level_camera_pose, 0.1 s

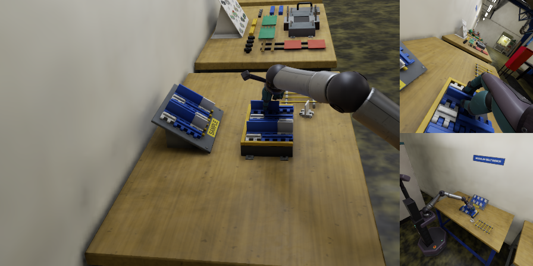R 183 684 1532, -16 95 27, 24 -22 95, 1, tips 15 39 124, 24 54 126, 7 55 125, -10 43 56, -22 42 51. Base. Camera 766, -3 45 89, 100 8 0
R546671633484595527524478595001t500500500i500500500m500500500r500500500l500500500 B500500500

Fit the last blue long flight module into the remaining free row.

R545671632483596524524480595000t503514495i498493497m499493496l501500500
